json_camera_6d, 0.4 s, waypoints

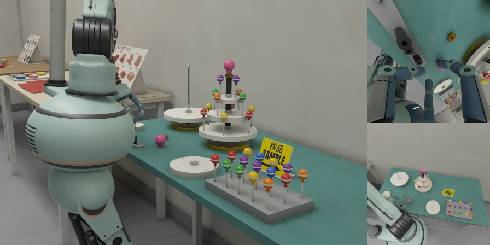R -196 -10 1707, 47 88 5, 81 -41 -42, 38, tips 0 -17 133, 28 16 146, -28 16 146. Base. Camera 499, 0 -97 -24
{"arm": {"position": [-0.196, -0.010, 1.707], "rotation": [0.349, -0.238, 0.907, 0.811, -0.407, -0.419], "gripper": 0.038, "thumb": [0.000, -0.017, 0.133], "index": [0.028, 0.016, 0.146], "middle": [-0.028, 0.016, 0.146]}, "base": [0.000, 0.000, 0.000]}

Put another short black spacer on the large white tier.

{"arm": {"position": [-0.205, -0.002, 1.691], "rotation": [0.350, -0.233, 0.907, 0.813, -0.405, -0.418], "gripper": 0.038, "thumb": [0.000, -0.016, 0.133], "index": [0.028, 0.015, 0.146], "middle": [-0.028, 0.016, 0.147]}, "base": [-0.001, 0.000, 0.000]}
